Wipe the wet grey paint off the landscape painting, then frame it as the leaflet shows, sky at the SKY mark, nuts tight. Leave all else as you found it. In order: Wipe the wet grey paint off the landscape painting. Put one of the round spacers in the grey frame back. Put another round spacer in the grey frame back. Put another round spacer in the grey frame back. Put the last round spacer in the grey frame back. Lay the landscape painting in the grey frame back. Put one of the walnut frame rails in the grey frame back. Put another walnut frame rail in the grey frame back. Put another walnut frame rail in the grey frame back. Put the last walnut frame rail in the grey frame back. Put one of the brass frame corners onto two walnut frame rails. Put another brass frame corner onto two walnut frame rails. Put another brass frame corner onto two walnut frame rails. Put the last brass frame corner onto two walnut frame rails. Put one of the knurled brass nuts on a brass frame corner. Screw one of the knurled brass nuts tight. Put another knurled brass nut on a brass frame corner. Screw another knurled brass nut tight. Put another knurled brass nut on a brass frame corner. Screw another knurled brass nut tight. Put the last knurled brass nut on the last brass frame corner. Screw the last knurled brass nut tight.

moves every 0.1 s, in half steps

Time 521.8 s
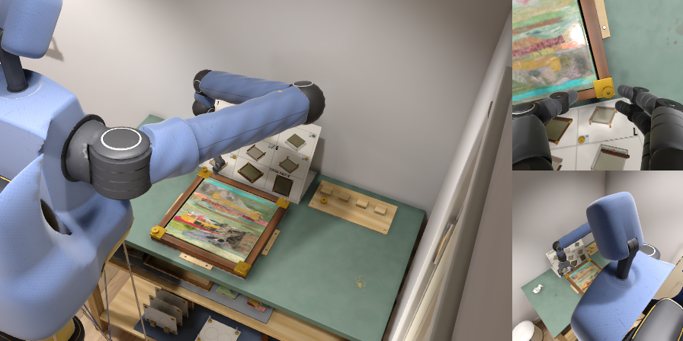C544 R479868632503600500426502568060t500457670i515540671m485540671e549741565

R493498508500470500500t500511488i500490489m500490489
R493498508499470502500i500497497m500497497
R494498506499470502500i500496499m500496499
R495498507500470500500t500502500
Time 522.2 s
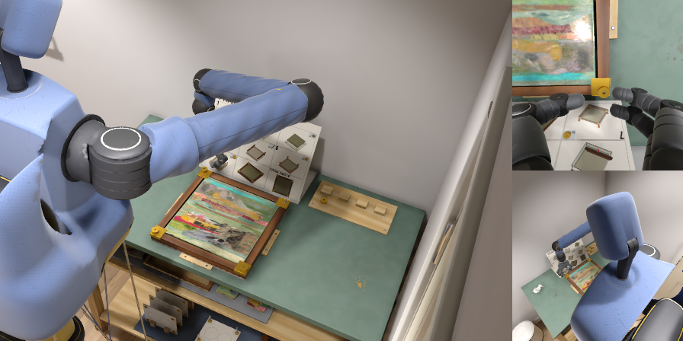C544 R478868634502600501413501550040t500468658i515531660m485531660e548740566

R496498505500474500500t500496506i500496499m500496499e499490504
R496496505500478500500t500495503i500499500m500499500
R495496507500476500500t500502499
R494498506499474502500
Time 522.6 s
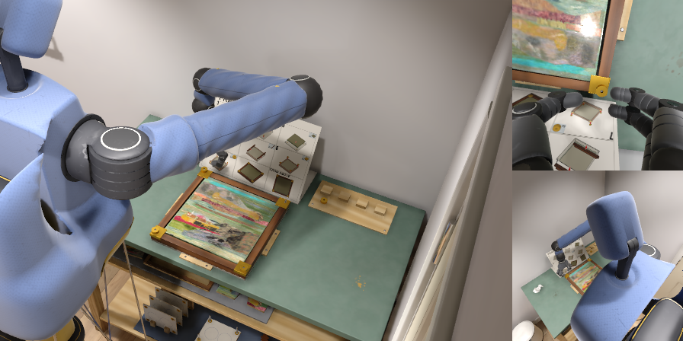C544 R478868636502600501406501533040t500465661i515528660m485528660e547738567

R494498504499476502500
R496496505500478500500
R495496507500478500500
R495498509500476500500
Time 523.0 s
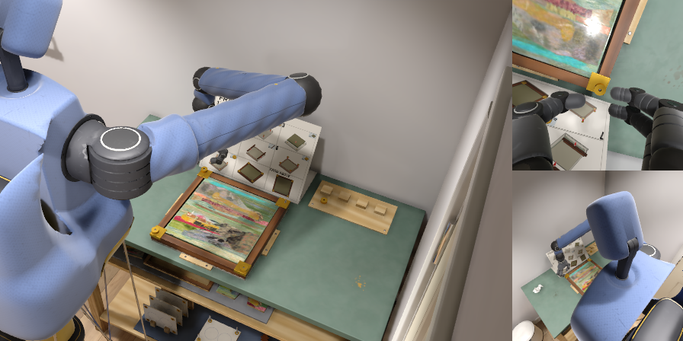C544 R477868637501600501401501516036t500470659i515528660m485529660e546737568

R494500506500476500500
R494500504500476500500e495492507
R494506506499474502500
R495514507499472502500
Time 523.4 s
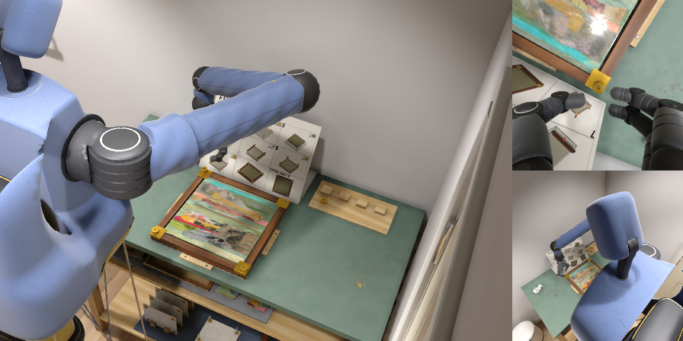C544 R476869639500600500400500498036t500470659i515528660m485529660e545735570

R496518505500474500500
R496514505500480500500
R495508502
hold
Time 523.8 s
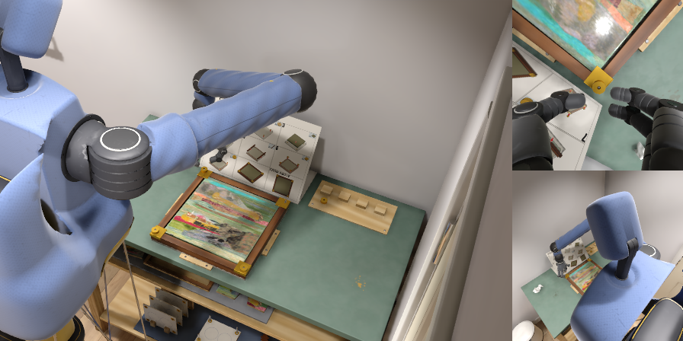C544 R476872640500600500401500484036t500470659i515528660m485529660e543737572

hold
hold
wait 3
R499508491
R501520485
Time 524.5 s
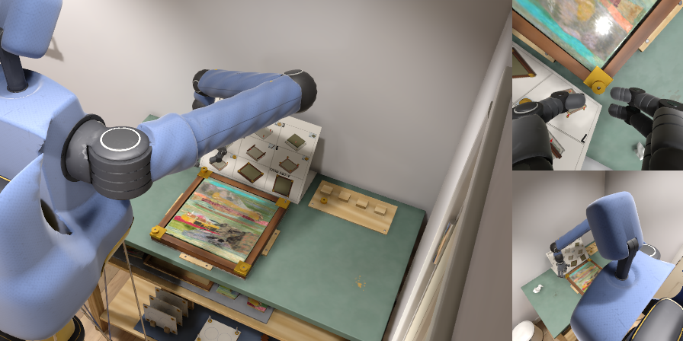C544 R476873639500600500401500484036t500470659i515528660m485529660e544737571

R501526485
R500524489501500498500
R498520493
R497518497
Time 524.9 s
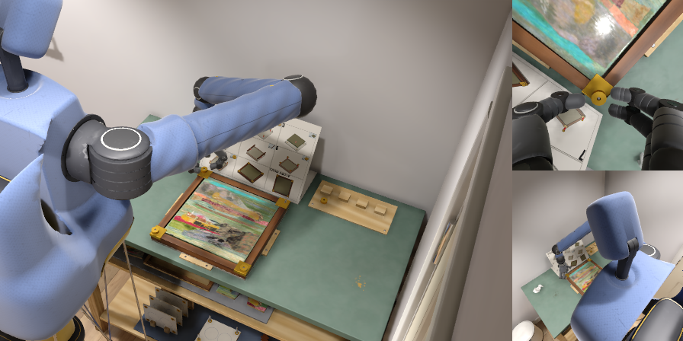C544 R477879637500600500401500484036t500470659i515528660m485529660e544741571

R498510499
hold
hold
hold
Rt500505500i500495500m500495500
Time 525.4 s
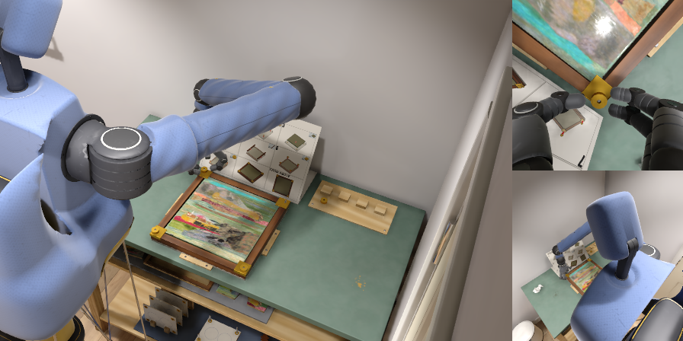C544 R477880637500600500401500484036t500470659i515528660m485529660e543742571

hold
Ri500495500m500495500
Rt500503500i500495500m500495500
Ri500495500m500495500
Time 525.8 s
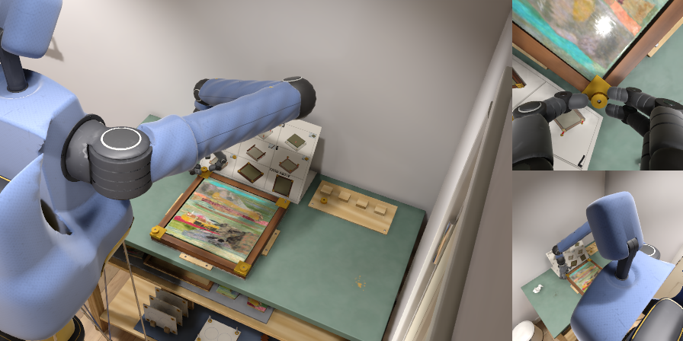C544 R477880637500600500401500484026t500475659i515523660m485523660e543742571

Rt500503499i500495500m500495500
Rt500503499i500495500m500495500
Rt500504500i500495500m500495500
Rt500504500i500495500m500501500
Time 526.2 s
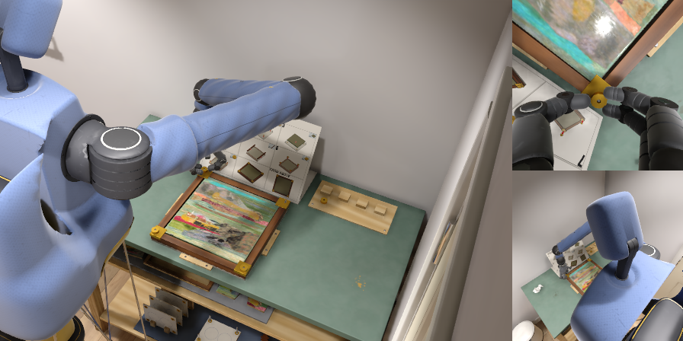C544 R477880637500600500401500484017t500478658i515518660m485518660e543742571

Rt500501500i500501500
Rt500503498i500496498m500495498
Rt500507495i500493496m500490496
R498498499500506500500t500505497i500494497m500493497e500500500
R498496499500520500500t500505497i500494497m500494497e501504498
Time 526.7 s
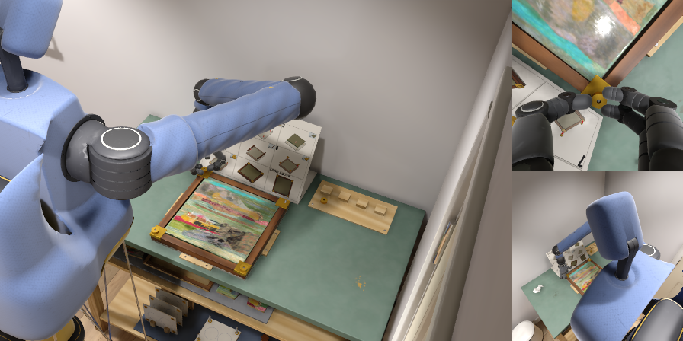C544 R477880637500600500401500485014t500480657i515516660m485517660e543742571

R499496497500538500500t500506497i500493497m500493497
R499496497500552500500t500508496i500492496m500492497
R499496497500564500500t500507497i500493497m500493497
R496496499500572500500t500507497i500493496m500491496e504526489
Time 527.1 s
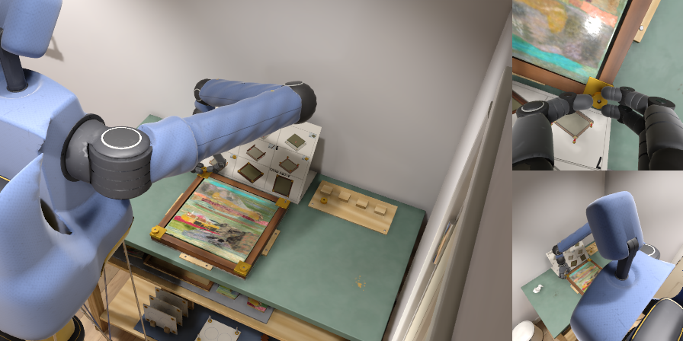C544 R477880637500600500402500520011t500482657i515514660m485517660e544745569

R496496499500578500500t500508496i500493495m500490495
R496496499500580500500t500510495i500493494m500487493
R497496501500578500500i500494495m500485493e505524487
R497496501500574500500t500512495i500493495m500481492
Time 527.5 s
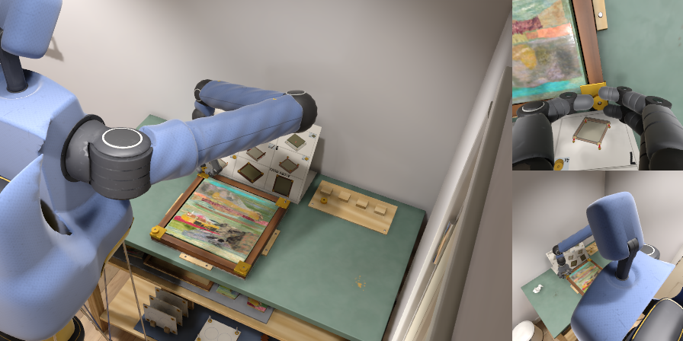C544 R476880636500600500427500568010t500482657i515509657m485520660e545751566

R499496502500564500500i500496498
R499498502500550500500t500512494i500499501
R499500502500534500500
R501500503500518500500i500501502m500481490
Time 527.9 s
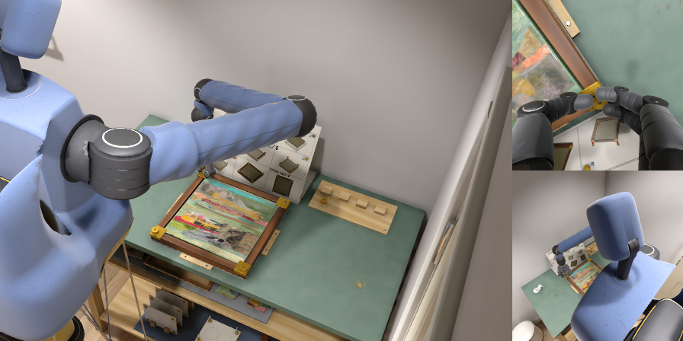C544 R476880636501600500454500589007t500482657i515505656m485519661e545754565

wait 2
Rt500509495m500485492
Rt500503499i500501501m500494498
Rt500499500i500501500m500501500
Rt500498500i500503500m500502500
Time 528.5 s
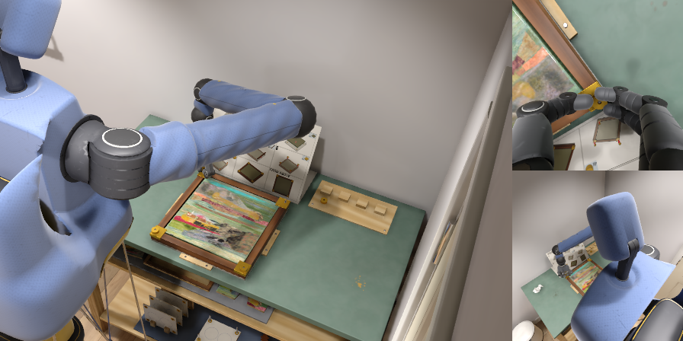C544 R476880636501600500458500591008t500481657i515505656m485521662e545754565

Rt500497500i500504500m500503500
Rt500495501i500506501m500504500
Rt500487502i500521504m500511499
Rt500489502i500525505m500509499
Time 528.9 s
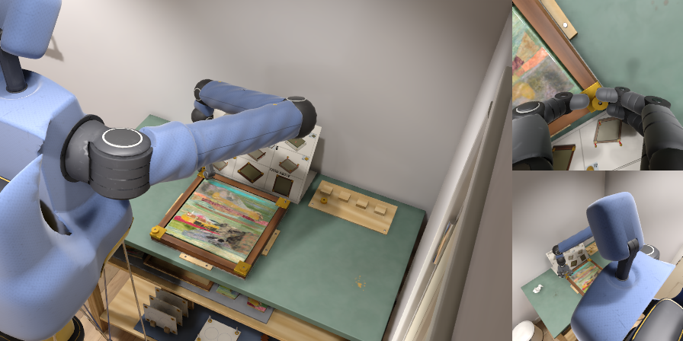C544 R476880636500600500458500591023t500473658i515510654m485528661e545755565

Rt500494501i500527506m500504499
Ri500527505
Ri500507502m500498499
Ri500498501
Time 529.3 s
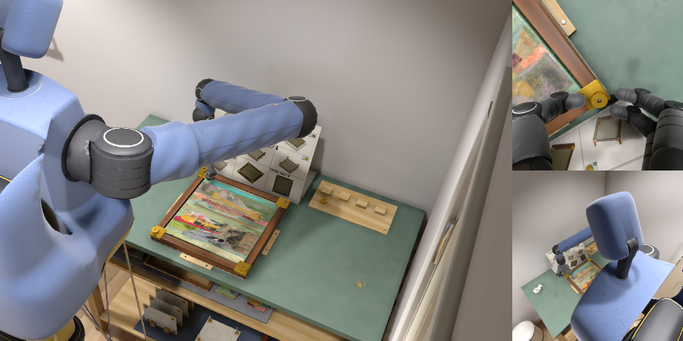C544 R477880636500600500459500591040t500470659i515535660m485529660e545754565

Ri500493500
R497490497i500495500
R496486499
R498478499e504486499
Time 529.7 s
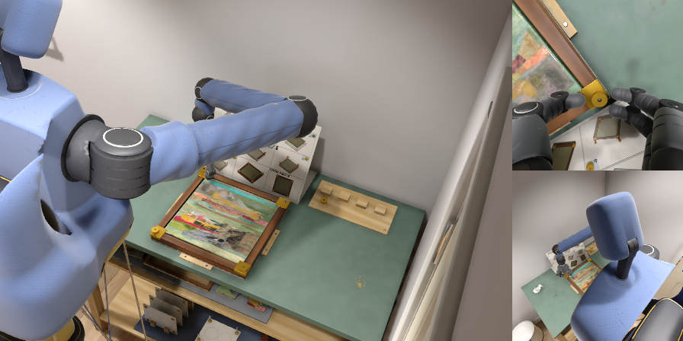C544 R476879636500600500458500591037t500470659i515529660m485529660e546754565

R498474499e504484501
R498472499e504486499
R498476499e505490498
Re503494499
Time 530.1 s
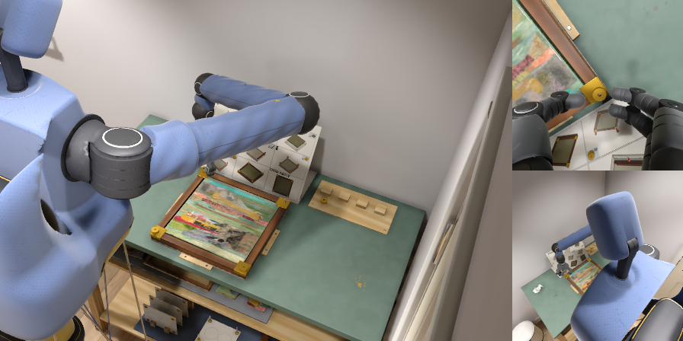C544 R477874636500600500458500591037t500470659i515529660m485529660e547750565

R496494499
hold
hold
R503484497
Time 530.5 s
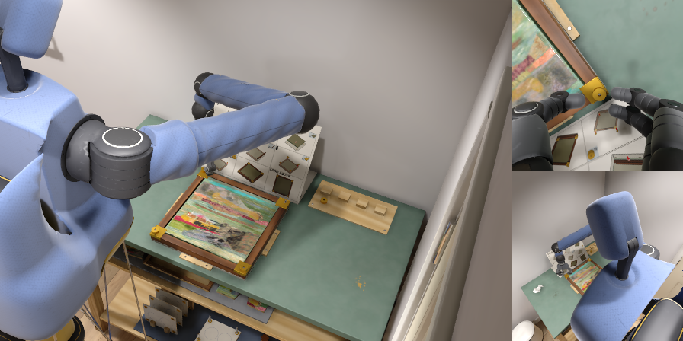C544 R476874636500600500458500591037t500470659i515529660m485529660e546750565

R513472494500498500500e515464493
R535472485500494500500e524446485
R559482477500490500500e535456466
R585490464500486500500e549472441
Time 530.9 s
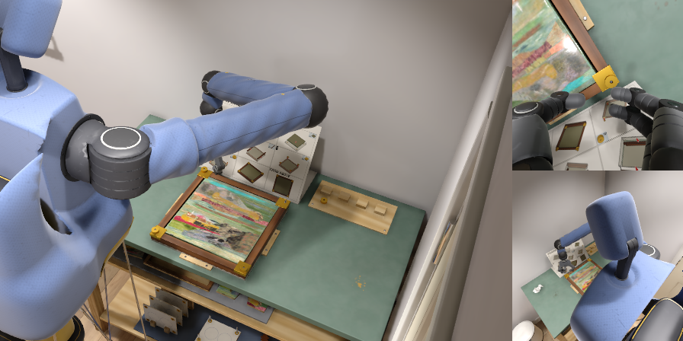C544 R486869633500600500454500589037t500470659i515529660m485529660e551742561

R606490457500482500500e557478423
R617488452500478500500e559478413
R619490451500476500500e555474411
R613492455500468500500e546478419
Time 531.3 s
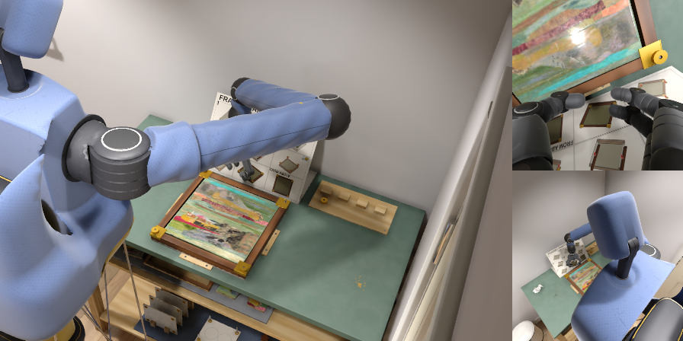C544 R511868623500600501440499580037t500470659i515529660m485529660e563736544

R608492460498460499500e538494424
R588494468498458499500e529500436
R568496475500464500500e520492456
R548496483501470498500
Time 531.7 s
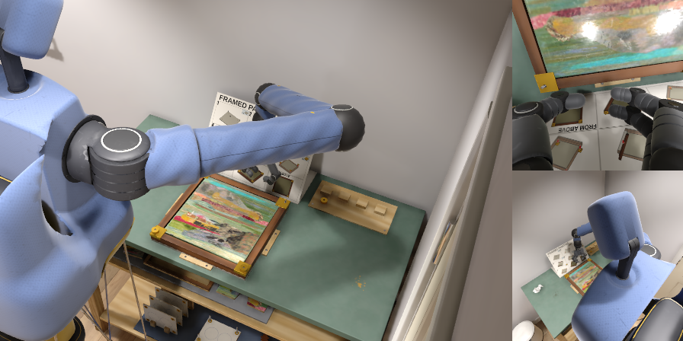C544 R529867617500600500420499560037t500470659i515529660m485529660e570734531

R537496486501474498500
R549496481500462500500
R568496475500446500500
R581496474500434500500e513476469
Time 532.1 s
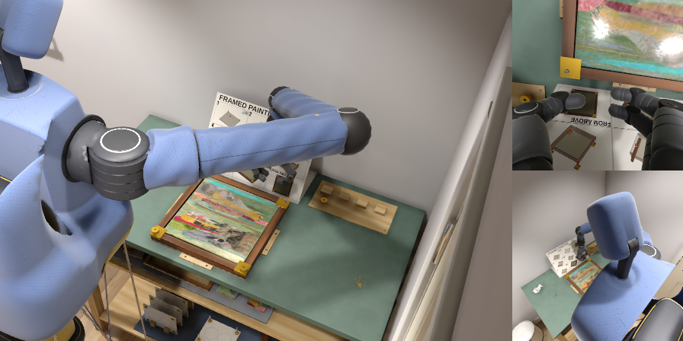C544 R541867613500600500405500531037t500470659i515529660m485529660e573731524

R581498474501426498500
R577496474501422498500
R572496477500420500500
R569496480500420500500e505480485
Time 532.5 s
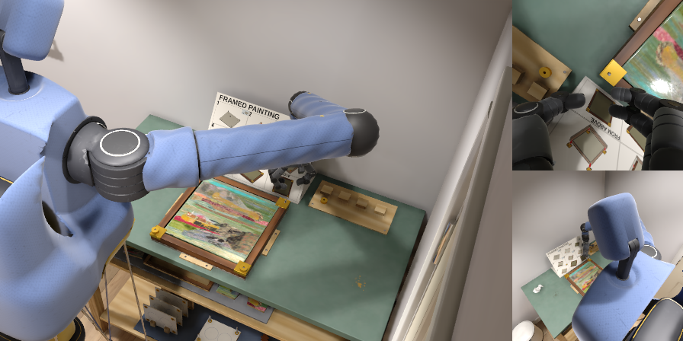C544 R558867609499600500403499475037t500470659i515529660m485529660e576726518

R566496481501420498500
R562496482501420498500
R559498483501420498500
R556496486501420498500e500480500
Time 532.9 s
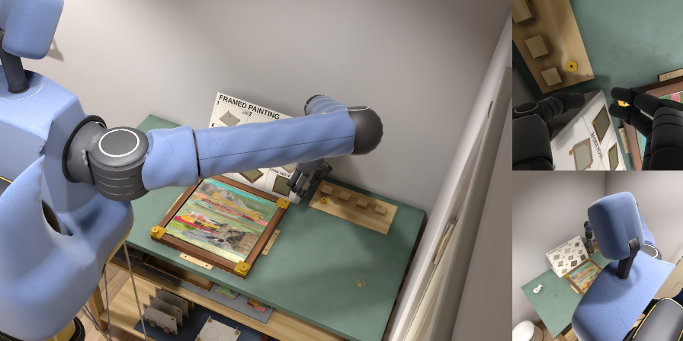C544 R571867606500600500433500426037t500470659i515529660m485529660e577722514

R553496487500422500500e501482504
R549494492500424500500e502510494
R546496491501430498500e505522487
R539498491501438498500e504516495
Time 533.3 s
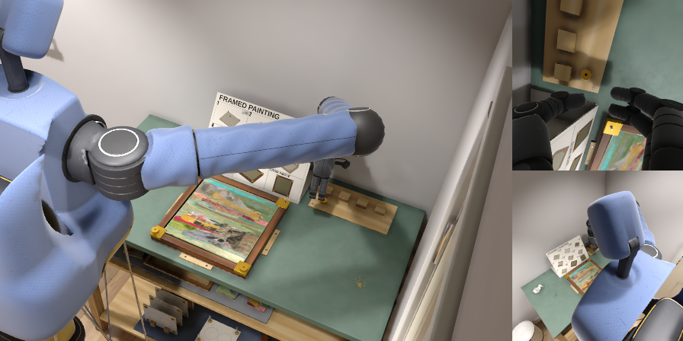C544 R582867604500600500480500402037t500470659i515529660m485529660e577721512

R534496493501446498500
R527496497501454498500e501508504
R520496498500462500500e501518503
R512504502500468500500e497520508
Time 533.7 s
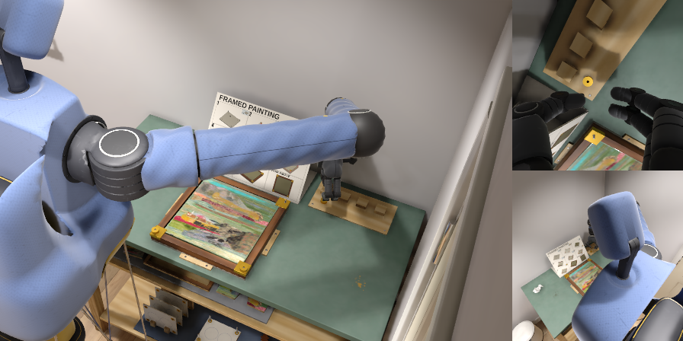C544 R588867604500600500512500401037t500470659i515529660m485529660e577722512

R504508506500470500500
R495514515501470498500
R487524519501470498500
R484528522500474500500
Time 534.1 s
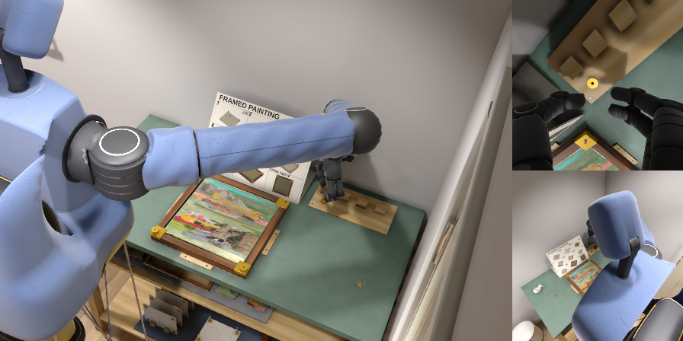C544 R587872607500600500533500406037t500470659i515529660m485529660e576723516

R485530518500478500500
R490528511501486498500
R492524506
R496512501500498500500
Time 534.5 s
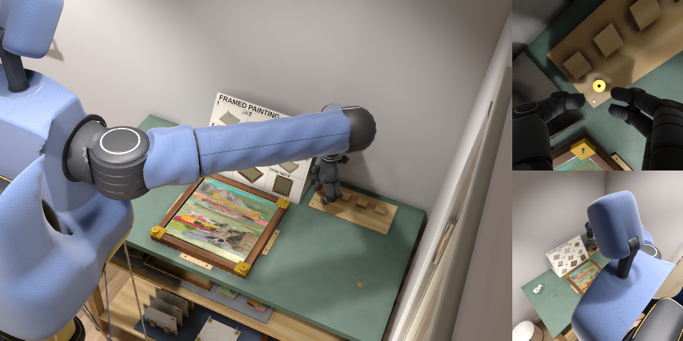C544 R586878609500600500541500409037t500470659i515529660m485529660e574727521

R498502499
hold
hold
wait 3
R498494499
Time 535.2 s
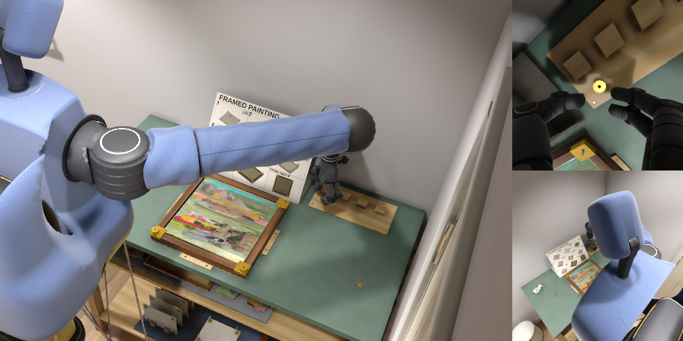C544 R586878609500600500541500409037t500470659i515529660m485529660e574727522

hold
hold
hold
R502510501
R506524502
